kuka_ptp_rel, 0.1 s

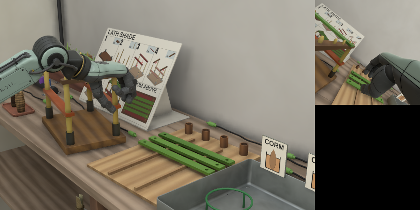R joints 14 15 101 16 -59 -17, 728 -85 183, 37 2 -93, 93 3 37, 33, tips 19 31 149, 30 82 150, 8 82 150, -13 49 79. Torso joints 756. Base. Camera 109 -1100 585, 56 76 -33, 80 -60 -1

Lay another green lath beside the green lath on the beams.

PTP_REL {A1 1.56, A2 1.15, A3 -3.51, A4 1.17, A5 -0.92, A6 -2.63}
